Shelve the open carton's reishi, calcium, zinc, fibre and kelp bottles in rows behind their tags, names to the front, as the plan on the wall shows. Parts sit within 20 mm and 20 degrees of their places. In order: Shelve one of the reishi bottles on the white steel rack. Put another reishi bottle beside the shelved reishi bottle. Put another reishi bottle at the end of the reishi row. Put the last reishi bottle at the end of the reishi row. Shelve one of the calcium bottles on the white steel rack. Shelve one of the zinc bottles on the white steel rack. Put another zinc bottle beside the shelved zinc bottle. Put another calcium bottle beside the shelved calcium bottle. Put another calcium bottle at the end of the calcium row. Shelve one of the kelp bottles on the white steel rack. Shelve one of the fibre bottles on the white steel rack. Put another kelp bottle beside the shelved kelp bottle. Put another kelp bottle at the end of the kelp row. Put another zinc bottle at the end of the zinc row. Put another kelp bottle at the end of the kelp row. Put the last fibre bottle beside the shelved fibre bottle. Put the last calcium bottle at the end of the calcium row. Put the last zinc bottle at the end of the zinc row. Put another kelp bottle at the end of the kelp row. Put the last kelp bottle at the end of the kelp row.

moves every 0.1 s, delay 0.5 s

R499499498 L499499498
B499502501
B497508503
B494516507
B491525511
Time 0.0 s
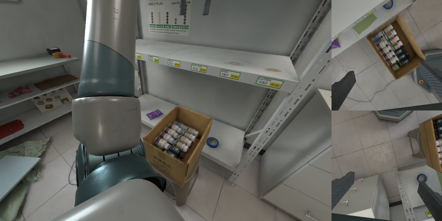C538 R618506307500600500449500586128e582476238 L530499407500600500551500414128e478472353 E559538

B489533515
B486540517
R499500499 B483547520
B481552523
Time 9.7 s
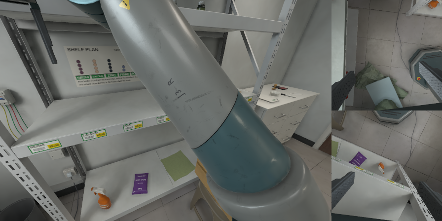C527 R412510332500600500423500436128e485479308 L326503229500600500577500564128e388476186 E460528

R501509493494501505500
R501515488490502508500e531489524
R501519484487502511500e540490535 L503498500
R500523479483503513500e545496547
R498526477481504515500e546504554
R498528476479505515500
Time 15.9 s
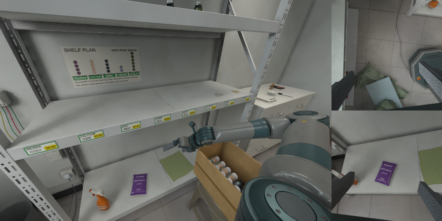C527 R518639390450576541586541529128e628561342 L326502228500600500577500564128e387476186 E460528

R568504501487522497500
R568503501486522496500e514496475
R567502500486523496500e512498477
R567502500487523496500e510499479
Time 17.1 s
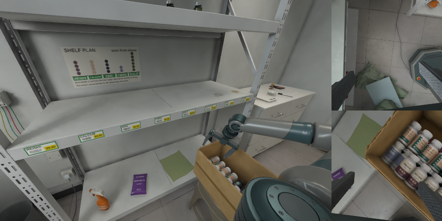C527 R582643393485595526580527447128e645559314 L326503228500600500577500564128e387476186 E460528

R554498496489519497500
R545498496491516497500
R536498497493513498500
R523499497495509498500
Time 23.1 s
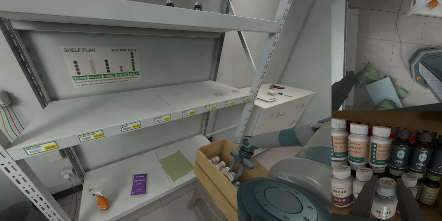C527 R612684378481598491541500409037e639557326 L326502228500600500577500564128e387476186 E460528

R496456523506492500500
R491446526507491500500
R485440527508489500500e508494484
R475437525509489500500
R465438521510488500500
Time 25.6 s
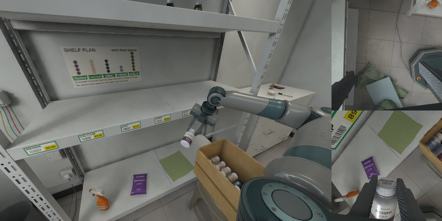C527 R539608395473593527583536458037e631556338 L326502228500600500577500564128e387476186 E460528

R435457494512490501500
R435458495512491501500
R435458495512491501500
R434459496512491500500
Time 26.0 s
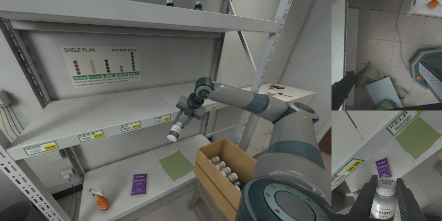C527 R519594394469589534587541472037e619557351 L326502228500600500577500564128e387476186 E460528

R433461496512491500500
R432462497512492500500
R432464498513492500500
R431466498514493500500e432481515
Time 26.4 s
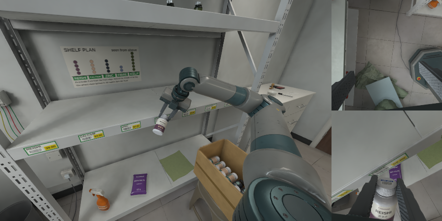C527 R499581392465584541589544487037e602554364 L326502228500600500577500564128e387476185 E460528

R430470500514493500500e431480510
R429473501515494499500
R428477502515494499500
R427480502516495498500
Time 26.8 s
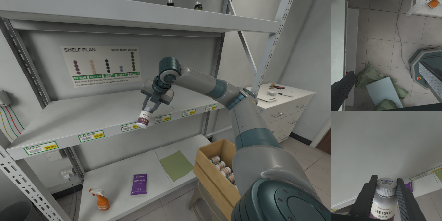C527 R478569391461579548590544501037e581550374 L326502228500600500577500564128e387476185 E460528

R427483502516495498500
R427484502516496497500
R427486502516496497500
R427486502517497497500
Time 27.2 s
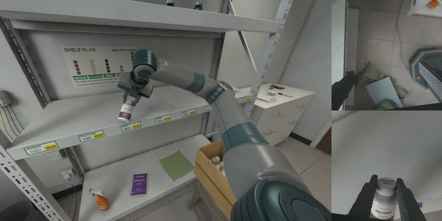C527 R456559392458571556590542514037e559543378 L326502228500600500577500564128e388476185 E460528

R427487501517497497500
R427487501518497496500
R427488500518498496500
R427489500518498496500
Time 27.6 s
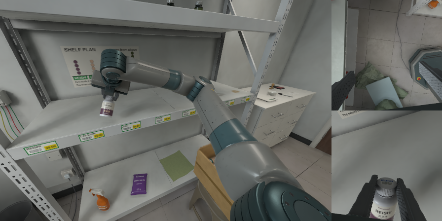C527 R432554393457563565590536525037e537539377 L326502228500600500577500564128e388476185 E460528

R427490500518498497500
R427492500518498497500
R427495501518498497500
R429499501518498496500
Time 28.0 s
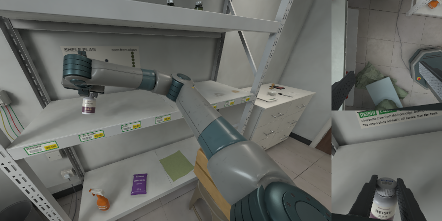C527 R409550393457553573590527533037e515535372 L326502228500600500577500564128e388476185 E460528

R433506503517498496500
R439513506515499497500
R452520509511499498500
R466524510508500499500
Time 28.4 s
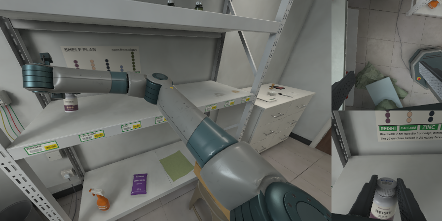C527 R385547393458540582591516539037e495534362 L326503228500600500577500564128e388476185 E460528

R481523510
R491520509
R497514507
hold
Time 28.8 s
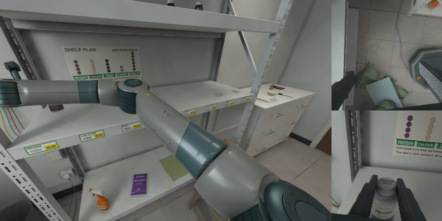C527 R363548394459527587591504542037e475537349 L326503228500600500577500564128e388476185 E460528

hold
hold
hold
hold
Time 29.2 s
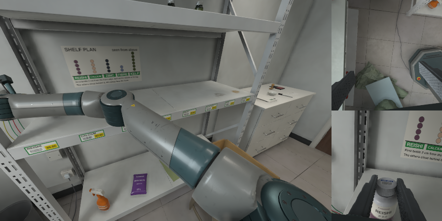C527 R354555397459521589591500542037e467543342 L327502228500600500577500564128e389476185 E460528

hold
hold
R504498500
hold
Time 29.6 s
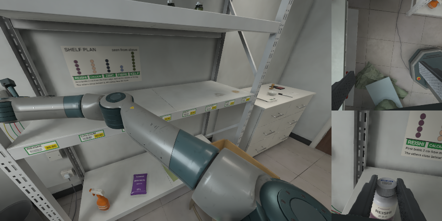C527 R353558398459521589591500542037e467545341 L326502228500600500577500564128e389476185 E460528

R504498500
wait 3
R502499500
R502500500e498499497
R502501500
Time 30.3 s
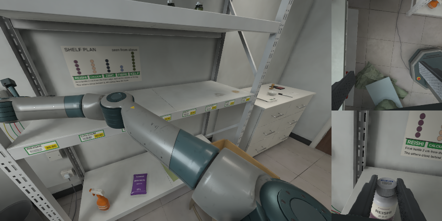C527 R354558398459521589591500542037e467544342 L326502228500600500577500564128e389476185 E460528

R502501500
R502501500
R502502500
R502502500
R503502499
R503502499
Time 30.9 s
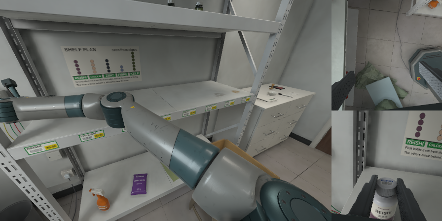C527 R354558398459521589591500542037e467544342 L326503228500600500577500564128e389476185 E460528

hold
R502502500
R502499500
hold
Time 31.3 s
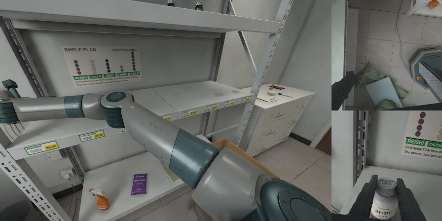C527 R354559398459521589591500542037e467544342 L326503228500600500577500564128e389476185 E460528

hold
hold
hold
hold
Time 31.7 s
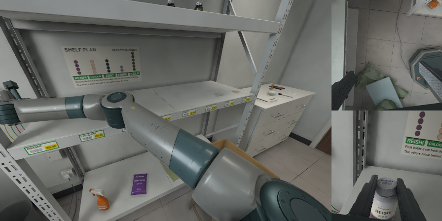C527 R354559399459521589591501542037e467545342 L326502228500600500577500564128e388476185 E460528

R502499500500500499513
hold
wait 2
R503497497
R506493490
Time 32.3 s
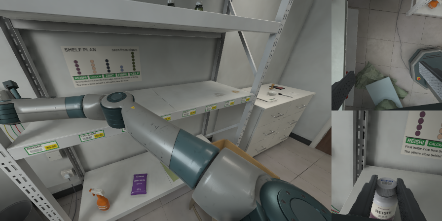C527 R354559398459521589591501542037e467545342 L326503228500600500577500564128e388476185 E460528

R511489481
R518486473499500501500
R526485470497500501500
R539488472494500502500
R552492477490499502500
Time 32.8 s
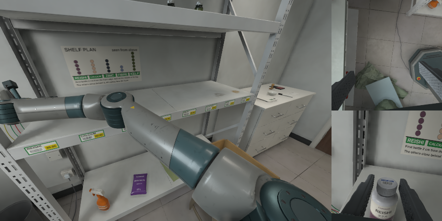C527 R354559398459521589591500542050e467544342 L326503228500600500577500564128e388476185 E460528

R564498485487500503500
R572504492484500503500
R575509497483500504500e560501542
R576511501482500504500e564503540
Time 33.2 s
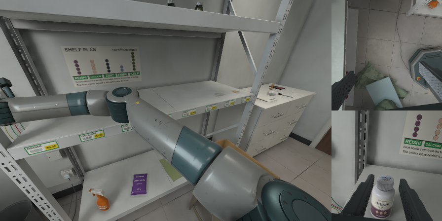C527 R359555390459522588591501542050e471541345 L326503228500600500577500564128e389476185 E460528

R576513502482501504500
R576514503481501504508
R577515503481502503500
R577515503482502504500
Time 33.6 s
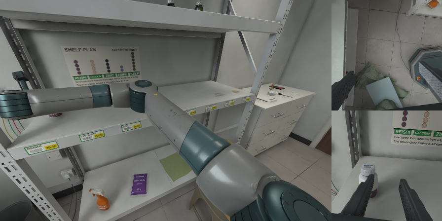C527 R378555385457532584590510542050e484538357 L326502228500600500577500564128e388476185 E460528

R577515502482503503500
R577515501482503503500
R576515500482503503500
R577515499483504503500
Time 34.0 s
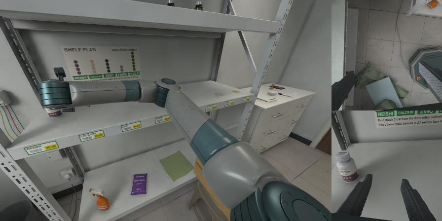C527 R401559386455546577589522540058e505540369 L326502228500600500577500564128e388476185 E460528

R577516497483505503500
R577517496483506502500
R576518495483507501500
R576521494484508500500
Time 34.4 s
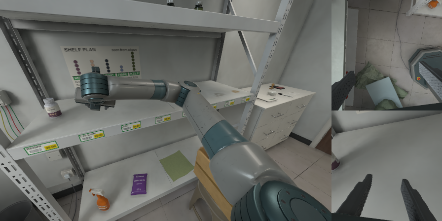C527 R424564386454558568589533532058e526544376 L326502228500600500577500564128e388476185 E460528

R575523495484509500500
R574527496484510500500
R573531498484511499500
R571534500484511499500e568512479
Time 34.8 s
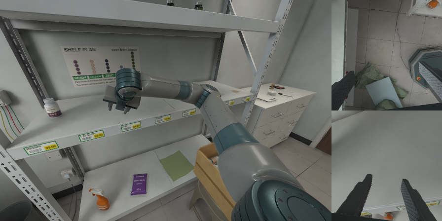C527 R448569385455567559589541521058e549548379 L326502228500600500577500564128e388476185 E460528

R570536502485511499500e569510474
R568538504485511499500
R567540505486512499500
R565542506486512498500
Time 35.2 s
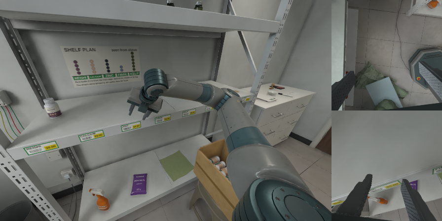C527 R471576384460576551590543506058e571552377 L326502228500600500577500564128e388476185 E460528

R564542506486512498500
R564542507487512498500
R564542507487513499500
R564543506488513499500
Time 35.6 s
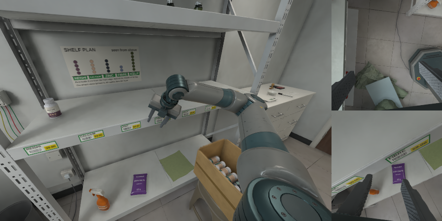C527 R492588385466584542590542488058e593556369 L326502228500600500577500564128e387476185 E460528

R564543505488513499500
R563543505488513498500
R563542504488513498500
R563542504489514498500
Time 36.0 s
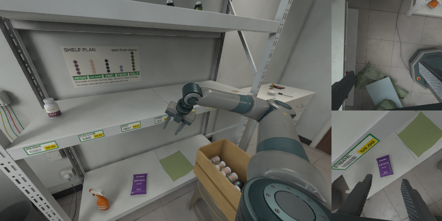C527 R512602388472590533588538470058e611558358 L326502228500600500577500564128e387476186 E460528

R564542503489514499500
R564541503489514499500
R564541502490514499500e518495475
R564541501490514499500e514494478
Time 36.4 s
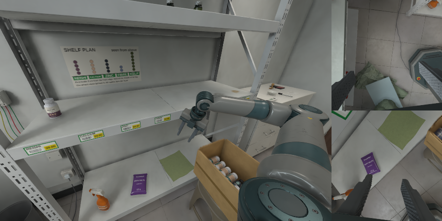C527 R532616390478594524583532453058e625557345 L326502228500600500577500564128e387476186 E460528

R564541501490514498500e512497482
R564542499490514498500
R564541499491513498500
R564541499491514498500
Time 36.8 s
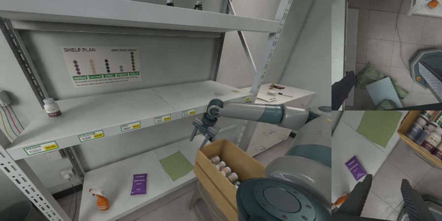C527 R551629391482597515575524438058e633554335 L326502228500600500577500564128e387476186 E460528

R564540498492514498500
R563539498492514498500
R559536497493513498500
R554533497494512498500
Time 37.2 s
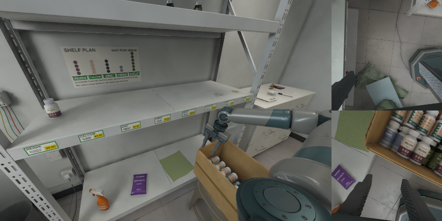C527 R571643392484599506565515425058e638553329 L326503228500600500577500564128e387476186 E460528

R545527497495511498500
R536521497496508498500
R523513498
R512506498499503499500
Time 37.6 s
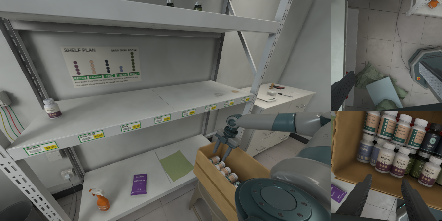C527 R591656392486599499553506415058e639552326 L326503228500600500577500564128e387476186 E460528

hold
R501499499
hold
hold
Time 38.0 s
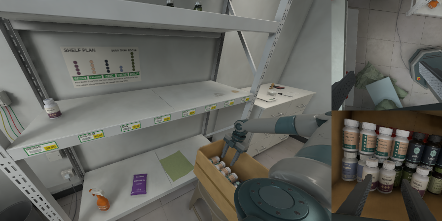C527 R605665391487599494543500410058e638552327 L326503228500600500577500564128e387476186 E460528

hold
hold
R499499499
R497499498
hold
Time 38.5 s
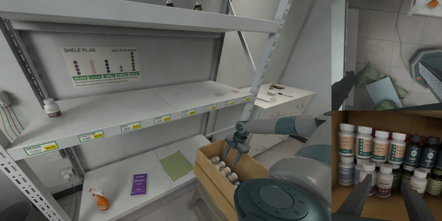C527 R607666391488599494541500409058e638552327 L326503228500600500577500564128e387476186 E460528

hold
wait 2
R500509499500499501485
R500520499499499502500
R499534499499499504500
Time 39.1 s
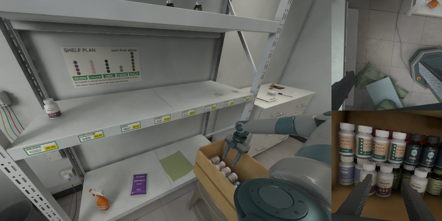C527 R606666391488599494541500409058e638552327 L326503228500600500577500564128e387476186 E460528

R499544499498500505500
R498548498498500505500
R497547498
R497540497
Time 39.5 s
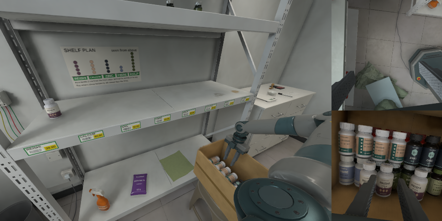C527 R606667391488599494542500409043e638553328 L326503228500600500577500564128e387476186 E460528

R496534497
R496528497
R495524497
R496521497
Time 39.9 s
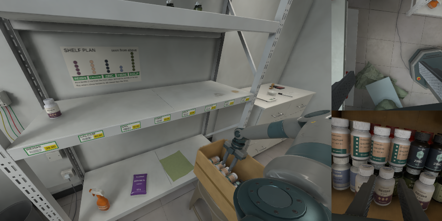C527 R606681390482598491542499409043e634557334 L326503228500600500577500564128e387476186 E460528

R497517497
R498511498
hold
hold
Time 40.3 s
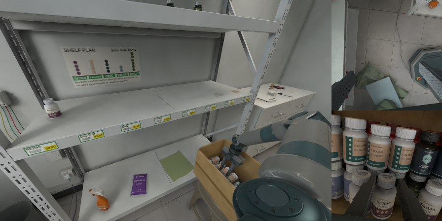C527 R604692390482598491542500409043e629562340 L326503228500600500577500564128e387476185 E460528

hold
R500499499500500500460
R500499499500500500460
R500499499500500500462
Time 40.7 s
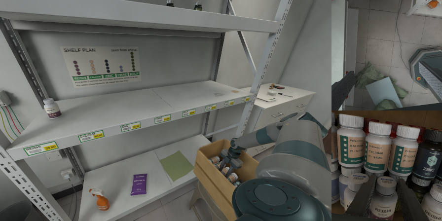C527 R603698389482598491542500409043e626565343 L326503228500600500577500564128e387476185 E460528

hold
hold
R502497500
R503494501
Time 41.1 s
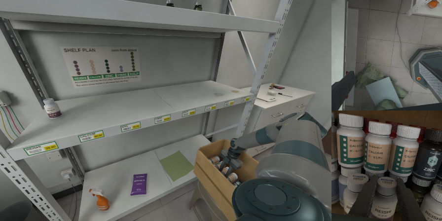C527 R603698389482598491542500409037e626565344 L326503228500600500577500564128e387476185 E460528

R504488501
R504480501
R504473501500500501500
R504468501
R504469501e513490484
R503472501e511492486
R502481501e508495491
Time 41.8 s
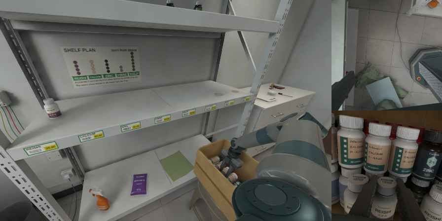C527 R604697389482598491542500409037e626564343 L326503228500600500577500564128e387476185 E460528

Re504497496
hold
hold
R500498499
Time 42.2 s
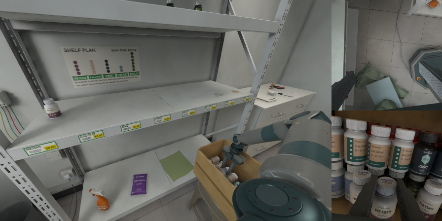C527 R605689390482598491542500409037e630560339 L326502228500600500577500564128e387476186 E460528

hold
R500497500
R500489504501498500500
R500479509503496500500
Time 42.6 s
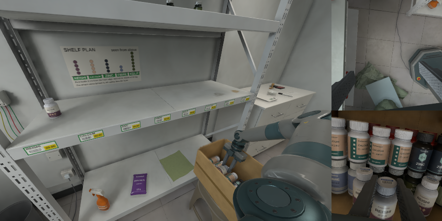C527 R606684390481598491542500409037e632559337 L326502228500600500577500564128e387476186 E460528

R500465514505494500500
R499454518506493500500
R494443522507491500500e513491481
R486437522508489500500
R475435519509488501500
R465437514509487501500
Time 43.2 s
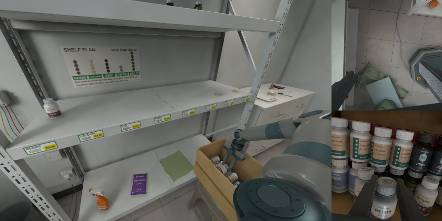C527 R606681392482598492544501410037e633558336 L326502228500600500577500564128e387476186 E460528

R455441509509487502500
R448446504509487502500
R442450501509488502500
R439453498509488502500
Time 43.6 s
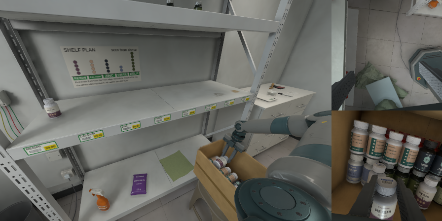C527 R604666398482598497552507415037e636555330 L326502228500600500577500564128e387476186 E460528

R438454496509488502500
R437455494509488502500
R436456493509488502500e493505512
R436457492509488502500e490509517
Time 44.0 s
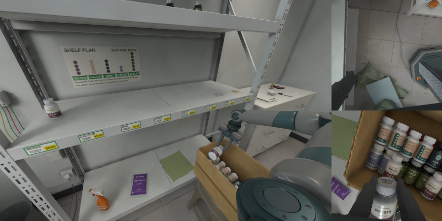C527 R592648402481598505563516424037e639553326 L326503228500600500577500564128e387476186 E460528

R437457492509488502500
R437457491510488503500
R437457490510489503500
R436457489510489503500
